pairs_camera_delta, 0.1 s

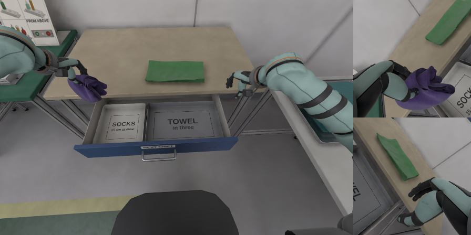R 216 -103 543, -3 49 87, -31 -84 45, 42, tips 13 13 105, 18 67 106, 3 67 105. L -330 -125 495, -1 54 84, -9 84 -54, 10, tips 9 -34 103, 18 -56 105, 3 -58 104. Base. Head -3 49. Camera 631, 1 -56 -83

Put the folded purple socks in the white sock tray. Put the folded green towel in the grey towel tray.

R: position x=-7 y=-12 z=+10 rotation rx=+0.0 ry=-0.2 rz=-0.1 grip=+5 thumb thumb_x=-1 thumb_y=-3 thumb_z=+0 index index_x=+0 index_y=+2 index_z=+0 middle middle_x=+0 middle_y=+2 middle_z=+0 | L: position x=+9 y=+8 z=+21 rotation rx=+4.0 ry=-3.9 rz=-4.0 grip=-10 thumb thumb_x=+7 thumb_y=-18 thumb_z=-9 index index_x=-1 index_y=+12 index_z=-4 middle middle_x=+0 middle_y=+7 middle_z=-2 | base forward=+0 left=+0 turn_left=+0.0 | head pan=-0.1 tilt=+0.2
